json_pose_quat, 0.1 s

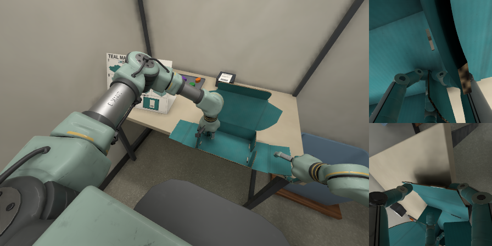R 525 -231 60, 59 19 -78, -62 72 -30, 76, tips 0 -46 147, 40 24 147, -39 23 147. L 566 116 15, 17 0 -99, -24 97 -4, 0, tips 0 10 142, 6 -3 143, -4 -3 142. Base. Camera 97 32 591, 62 29 -73, 42 -91 0
{"right": {"position": [0.525, -0.231, 0.060], "rotation": [0.329, -0.370, 0.868, -0.032], "gripper": 0.076, "thumb": [0.000, -0.046, 0.147], "index": [0.040, 0.024, 0.147], "middle": [-0.039, 0.023, 0.147]}, "left": {"position": [0.566, 0.116, 0.015], "rotation": [0.084, -0.124, 0.989, -0.008], "gripper": 0.000, "thumb": [0.000, 0.010, 0.142], "index": [0.006, -0.003, 0.143], "middle": [-0.004, -0.003, 0.142]}, "base": [0.000, 0.000, 0.000]}

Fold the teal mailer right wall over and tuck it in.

{"right": {"position": [0.530, -0.212, 0.107], "rotation": [0.323, -0.371, 0.871, 0.015], "gripper": 0.075, "index": [0.039, 0.023, 0.147], "middle": [-0.040, 0.023, 0.147]}, "left": {"position": [0.564, 0.117, 0.007], "rotation": [0.080, -0.121, 0.989, -0.008], "gripper": 0.008, "thumb": [0.000, -0.003, 0.135], "index": [-0.015, 0.009, 0.126], "middle": [0.014, 0.008, 0.128]}}
